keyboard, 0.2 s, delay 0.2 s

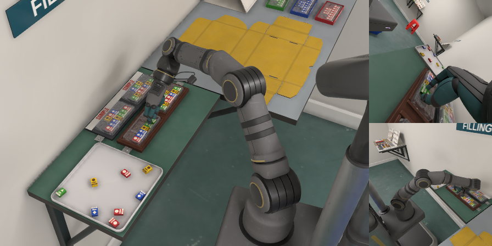R -91 997 976, -19 97 -13, -43 -20 -88, 5, tips 13 25 104, 13 50 106, 5 37 56. Base. Camera 1829, 1 72 69, 100 -1 0

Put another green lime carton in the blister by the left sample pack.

> z2 thumb 0 -2 0 index 0 2 0
